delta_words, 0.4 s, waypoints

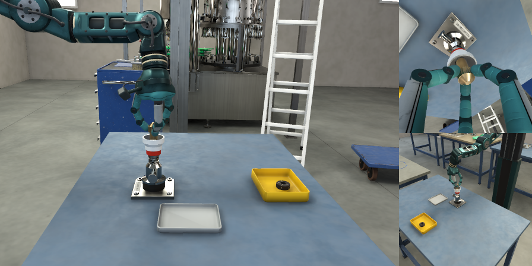R -109 239 843, -7 96 26, -30 -27 91, 20, tips 0 -18 151, 16 9 152, -16 9 151. Base. Camera 416, 1 28 96, 100 -3 0

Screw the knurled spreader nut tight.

R left 1 up 1 away 1 tipaway 1 cw 54 open 8t500534477i460476461m539477463 B500500500
